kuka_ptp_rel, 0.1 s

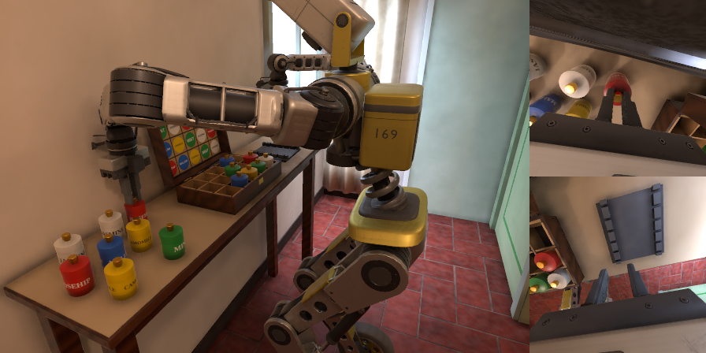R joints 121 74 -112 124 -79 92 -131, 345 -302 143, 0 0 -100, -1 -100 0, 34. L joints 110 46 -121 88 -75 74 -145, 496 276 75, 0 0 -100, -2 -100 0, 15. Torso joints 319. Base. Camera -134 808 436, 41 -83 -39, -90 -43 -3

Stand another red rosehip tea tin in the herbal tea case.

L: PTP_REL {A1 0.34, A2 0.14, A3 0.09, A4 0.34, A5 0.08, A6 0.30, A7 0.20}
L: GRIP(0.0)
